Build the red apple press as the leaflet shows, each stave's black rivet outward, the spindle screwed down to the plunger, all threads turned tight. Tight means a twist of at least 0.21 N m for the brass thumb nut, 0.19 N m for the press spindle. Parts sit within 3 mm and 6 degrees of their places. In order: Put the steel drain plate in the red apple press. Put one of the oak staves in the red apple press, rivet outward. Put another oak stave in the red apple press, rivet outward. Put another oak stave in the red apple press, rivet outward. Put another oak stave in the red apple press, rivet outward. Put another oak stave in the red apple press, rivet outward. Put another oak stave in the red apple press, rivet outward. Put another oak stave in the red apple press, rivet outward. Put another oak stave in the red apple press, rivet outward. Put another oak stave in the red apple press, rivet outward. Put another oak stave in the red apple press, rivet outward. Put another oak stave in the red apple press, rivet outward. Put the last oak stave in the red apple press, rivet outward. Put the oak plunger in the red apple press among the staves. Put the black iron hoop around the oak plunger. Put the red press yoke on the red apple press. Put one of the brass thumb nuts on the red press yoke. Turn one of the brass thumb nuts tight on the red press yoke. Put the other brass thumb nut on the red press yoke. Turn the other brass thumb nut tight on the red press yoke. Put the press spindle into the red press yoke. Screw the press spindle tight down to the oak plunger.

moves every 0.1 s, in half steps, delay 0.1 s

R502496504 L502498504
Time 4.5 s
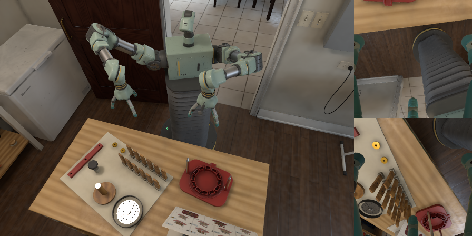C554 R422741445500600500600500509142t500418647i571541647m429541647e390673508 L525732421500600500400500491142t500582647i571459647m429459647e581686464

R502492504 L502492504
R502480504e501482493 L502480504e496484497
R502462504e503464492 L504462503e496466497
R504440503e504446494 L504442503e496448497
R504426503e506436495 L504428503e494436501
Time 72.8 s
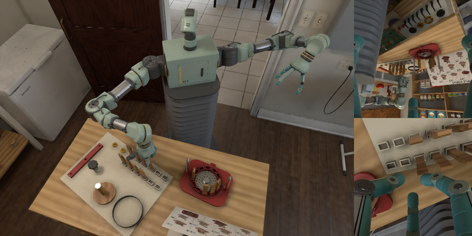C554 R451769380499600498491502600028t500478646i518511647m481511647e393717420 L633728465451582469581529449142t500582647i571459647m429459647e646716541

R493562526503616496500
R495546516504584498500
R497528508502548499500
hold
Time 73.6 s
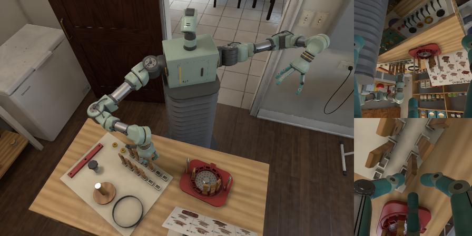C554 R449780385500600500559500581028t500478646i518511647m481511647e391727423 L633728465451582469581529449142t500582647i571459647m429459647e646716541

R499530503
R498544501
R498546501
R498534501
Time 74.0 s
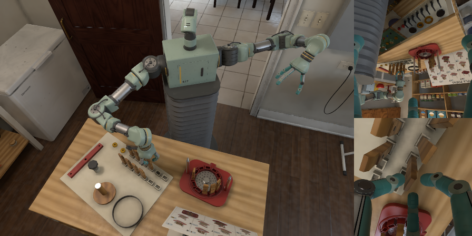C554 R450784385500600500558500581028t500478646i518511647m481511647e391729423 L633728465451582469581529449142t500582647i571459647m429459647e646716541

hold
hold
Rt500504500i497498500m504498500
Rt500505500i496498500m505497500
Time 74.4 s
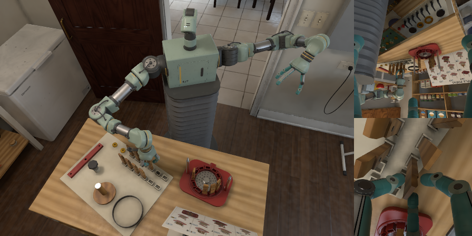C554 R450788384500600500558500581028t500478646i518511647m481511647e391731424 L633728465451582469581529449142t500582647i571459647m429459647e646716541

Ri496497500
Rt500505500i496497500m505497500
Rt500505500i496497500m505497500
Rt500505500i495498500m505497500
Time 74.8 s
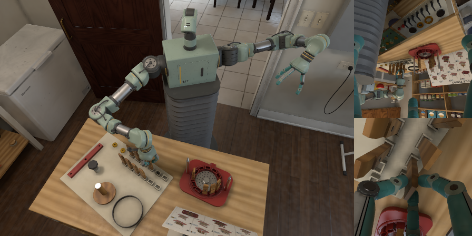C554 R450788384500600500558500581016t500484647i514508647m486508647e391731424 L633728465451582469581529449142t500582647i571459647m429459647e646716541

Rt500499500i497499500m501499500
Rt500506497i492496496m508495495
Rt500511494i486492491m514491491
Rt500513494
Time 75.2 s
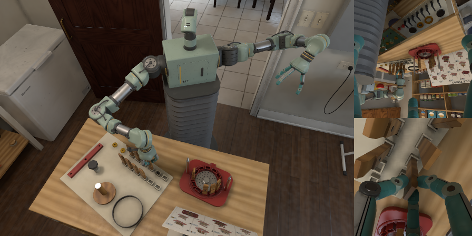C554 R450788385500600500558500581011t500484647i511508647m490507646e391731424 L633728465451582469581529449142t500582647i571459647m429459647e646716541

R498500501t500513494i491491493m508493495
Ri495492496m505492496
Ri496491496
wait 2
R499462503500498500500t500513493i496490496m504491496
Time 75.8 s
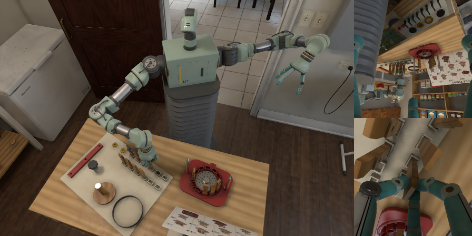C554 R450788384500600500558500581006t500485647i507506644m493506644e391731424 L633728465451582469581529449142t500582647i571459647m429459647e646716541

R501424502499490498500
R511390495499458498500
R525380487499420498500t500514493i497490497m503491497
R548388476502392499500t500512495i492494495m509493495
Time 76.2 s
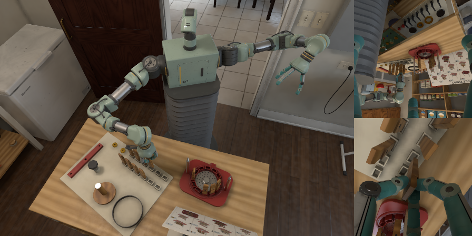C554 R450777384500600500550500587006t500485647i507506644m493506644e391727423 L633728465451582469581529449142t500582647i571459647m429459647e646716541

R569400463502376499500
R587416454502372499500t500514494i490493493m510492493
R599430448501370497500t500515492i489491491m511491491
R606444444499370498500t500516491i487490490m513489490
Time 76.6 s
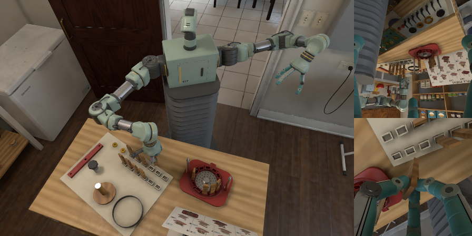C554 R461763378501600501488499599005t500485647i506506644m494506645e399715414 L633728465451582469581529449142t500582647i571459647m429459647e646716541

R611458444498370496500
R614472442498370496500i488490491
R614484442498370496500
R616498442498370496500
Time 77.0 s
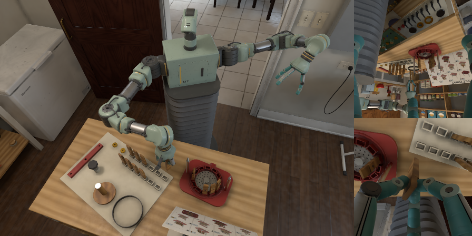C554 R479757369501600502427500568005t500485647i506506644m494506644e415706405 L633728465451582469581529449142t500582647i571459647m429459647e646716541

R616510442497370495500
R615522444497370495500
R612534446497368495500
R604548450497368495500
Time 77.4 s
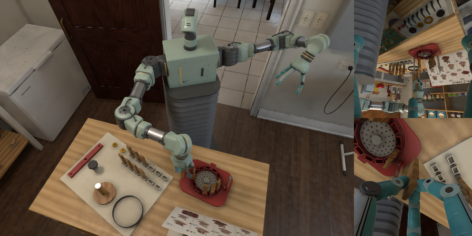C554 R497758360502600503400502506005t500485647i506506644m494506644e434702398 L633728465451582469581529449142t500582647i571459647m429459647e646716541

R596564454497372495500
R578580463497382495500
R558586473497398495500e588560496
R535566485498430496500i489489491e558550500
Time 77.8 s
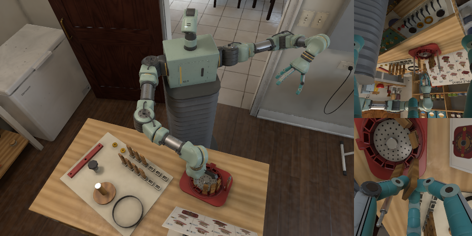C554 R512769353502600503418504443005t500485647i506506644m494506644e454705395 L633728465451582469581529449142t500582647i571459647m429459647e646717541

Re532534502
R504514498497484499500t500512494i494492495m507492494
Rt500511495i493493495m508493495
hold
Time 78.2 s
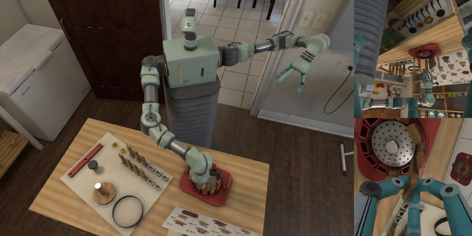C554 R515776351502600503434504425005t500485647i506506644m494506644e460711395 L633728465451582469581529449142t500582647i571459647m429459647e646717541

hold
R493506499503500496500
R490514494505500493500
R488516495
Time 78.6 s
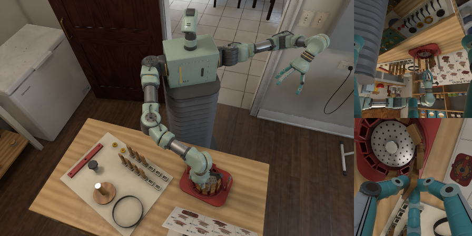C554 R515776351503600503434504425005t500485647i506506644m494506644e460711395 L633728465451582469581529449142t500582647i571459647m429459647e646717541

R492514497
R494508501
R496506502
R497504504
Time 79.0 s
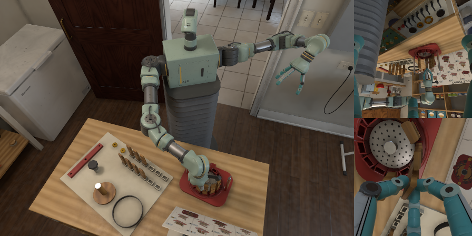C554 R514779350505600505434507425005t500485647i506506644m494506644e460713395 L633728465451582469581529449142t500582647i571459647m429459647e646717541

R497508504
R497516504t500513494i492493494m509492494
R496524502t500514493i490492493m510491492
R496534502t500515492i488491491m512490491
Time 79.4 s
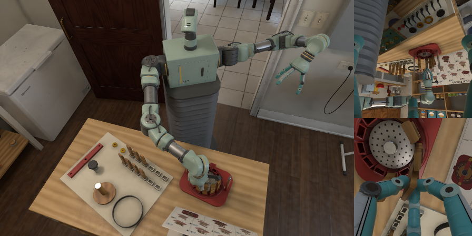C554 R514779350506600505434507425005t500485647i506506644m495506644e460714395 L633728465451582469581529449142t500582647i571459647m429459647e646717541

R499542503t500516492i488491491m513490491
R499544503
Rm513491492
hold
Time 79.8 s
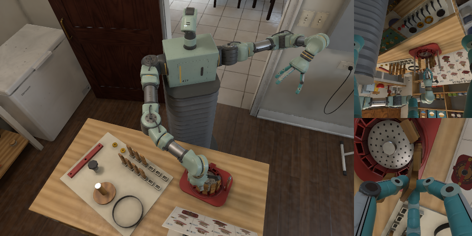C554 R514780350506600504434507425004t500484647i505505642m494505642e460715395 L633728466451582469581529449142t500582647i571459647m429459647e646716541

hold
R499526503
R499510503
R499494503
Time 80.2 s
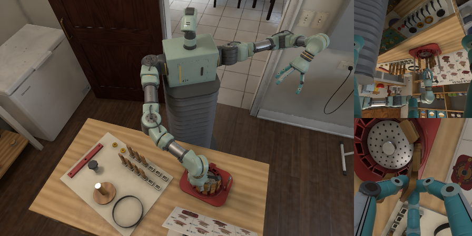C554 R514780350506600504434507425004t500484647i505505642m494505642e461715395 L633728465451582469581529449142t500582647i571459647m429459647e646716541

R500478504
R503466510
R506456517t500517491m512491492
R505462518500500500500t500512494i493494496m507494496
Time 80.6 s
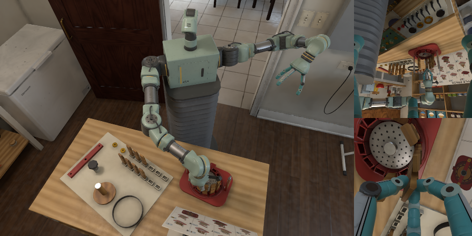C554 R515778349505600505434507425004t500485647i506505643m495505643e460713395 L633728464451582469581529450142t500582647i571459647m429459647e646717541

hold
hold
hold
hold
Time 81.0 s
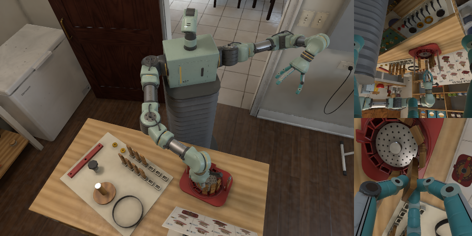C554 R516774351505600505434507425005t500484647i506505644m495505644e460710395 L633728465451582469581529449142t500582647i571459647m429459647e646717541

hold
R494504501497502504500
R492510497494502505500
R488516495
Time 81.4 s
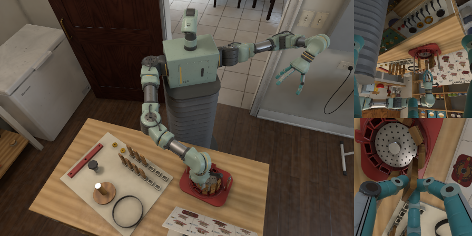C554 R516775351504600505434507425005t500484647i506505644m495505644e460710395 L633728465451582469581529449142t500582647i571459647m429459647e646717541

R490518494
R491516496
R495514498
R496510500
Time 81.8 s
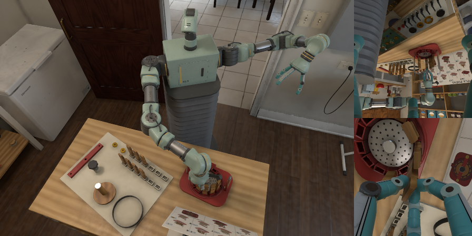C554 R514777350503600503433504426005t500484647i506505644m495505644e460712395 L633728465451582469581529449142t500582647i571459647m429459647e646717541

R496508502
hold
R497504504
R497504504500502500500
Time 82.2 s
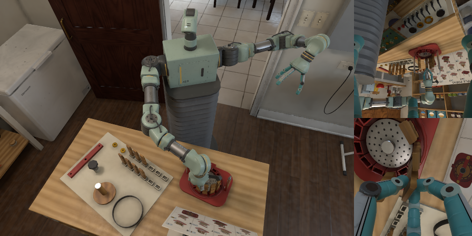C554 R514779349503600503433504426005t500484647i506505644m495505644e460713395 L633728465451582469581529449142t500582647i571459647m429459647e646717541

R497508504
R496512502
R496520502
R496526502
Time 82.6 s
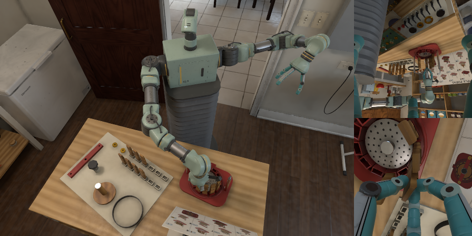C554 R514781350502600503433504426005t500484647i506505644m495505644e461714395 L633728465451582469581529449142t500582647i571459647m429459647e646717541

R497530504
R497524504
hold
hold
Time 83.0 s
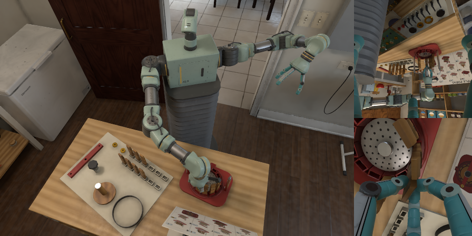C554 R514785350502600503433504426005t500484647i506505644m495505644e461716395 L633728465451582469581529449142t500582647i571459647m429459647e646717541

Rt500513494i492493495m508493494
Rt500514493i490492494m510492493
Rt500516492i488491492m512491492
Rt500513494i490493494m509493494
Rt500504498i497498498m503498498
Rt500499500i501501500m499500500
Rt500498500i502501500m498501500
Rt500497499i503502500m497502500
Rt500496499i504502500m496502500
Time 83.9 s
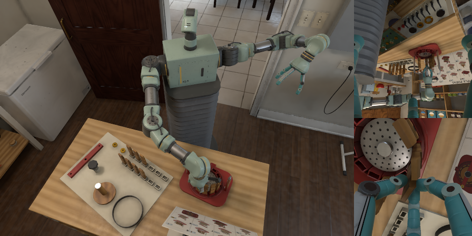C554 R514785350503600503433504426008t500482648i507506643m493506643e461717396 L633728465451582469581529449142t500582647i571459647m429459647e646717541

Rt500492499i511505502m489506502
Rt500495500i514506504m486507504
Ri516507504m484507504
Ri511505503m485506504
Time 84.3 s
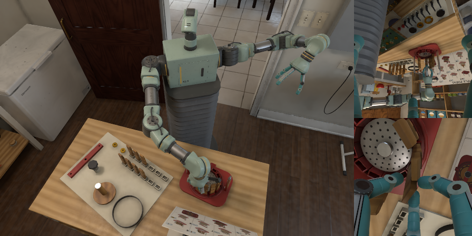C554 R514785350503600503433504426025t500475647i517510645m486510644e461717396 L633728465451582469581529449142t500582647i571459647m429459647e646717541

R496494502t500501500i502501501m491503503
R496458502500508500500t500505498i493496498m505497499
R496414506500522500500t500510496i485491494m516491494
R496372522501558502500t500501500i499500500m503499500
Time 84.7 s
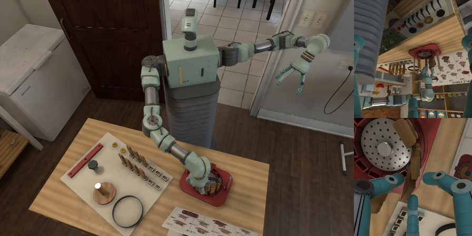C554 R514783349502600503431504427030t500478646i520511646m479512646e461716395 L633728464451582469581529449142t500582647i571459647m429459647e646717541

R490350543502594504500t500504499i496498498m504498498
R476352568502618504500t500496502i505503503m495503503
R456366587500630504500e419434507
R418396591500634504500e386462513
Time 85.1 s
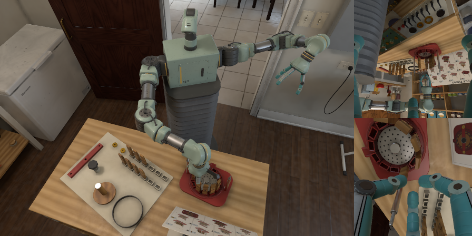C554 R513762356502600502406503466022t500481645i516509645m483510645e455704395 L633728465451582469581529449142t500582647i571459647m429459647e646717541

R381426584502638504500i502501501
R350456571502640504500
R332480558502642504500
R327502547502642504500
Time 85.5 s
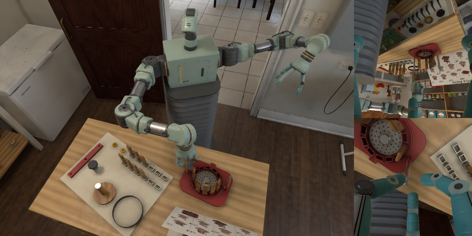C554 R496750368502600501407501537027t500478646i519511646m481511647e435699398 L633728465451582469581529449142t500582647i571459647m429459647e646717541

R324522537504642503500
R330544527502640504500
R336564517502640504500
R346586506502640504500
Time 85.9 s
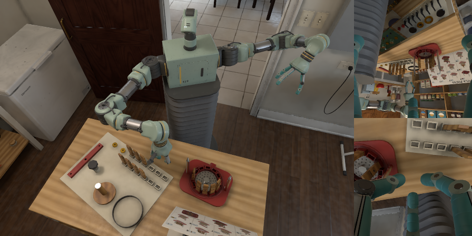C554 R469754373501600500458500591027t500478646i519511646m481511647e411705407 L633728465451582469581529449142t500582647i571459647m429459647e646717541

R357606496501640502500
R369618490499636503500
R385620489499626503500e448582553
R415590491499592503500e466564539
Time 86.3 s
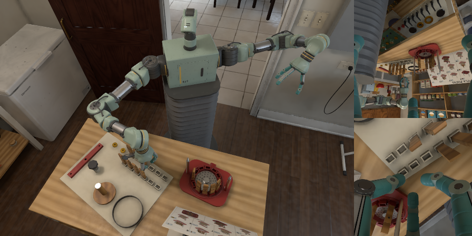C554 R448770372501600500530499595027t500478646i519511646m481511647e396716417 L633728465451582469581529449142t500582647i571459647m429459647e646717541

R451554496499554503500
R479520499498524501500
hold
hold
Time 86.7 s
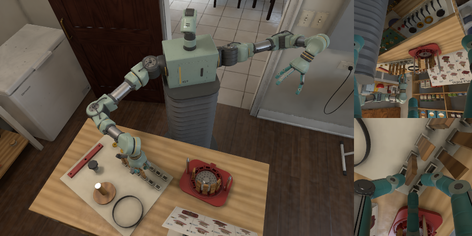C554 R440779371500600500559500581027t500478646i519511646m481511647e391724422 L633728465451582469581529449142t500582647i571459647m429459647e646717541

hold
R499516503
R499532503
R499548503
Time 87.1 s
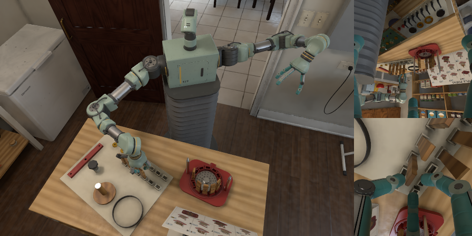C554 R440780371500600500559500581027t500478646i519511646m481511647e391724422 L633728465451582469581529449142t500582647i571459647m429459647e646717541

R499550503
R499536503
R499520503
hold
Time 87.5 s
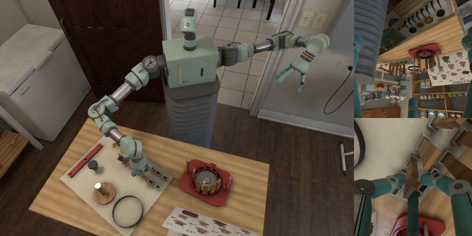C554 R440788371500600500559500581027t500478646i519511646m481511647e391728423 L633728465451582469581529449142t500582647i571459647m429459647e646717541

Rt500503500i497498500m504498500
Rt500504500i496498500m504497500
Rm505497500
Rt500504501i496498500m505497500
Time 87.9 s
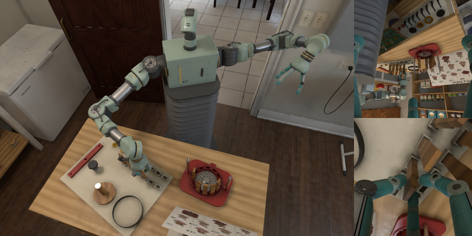C554 R440788371500600500559500581021t500481646i516509647m484509647e391729423 L633728465451582469581529449142t500582647i571459647m429459647e646717541

Rt500504501i496498500m505497500
Rt500504500i496497500m505497500
Rt500501500i496497500m501499500
Rt500503499i499499499m502499499
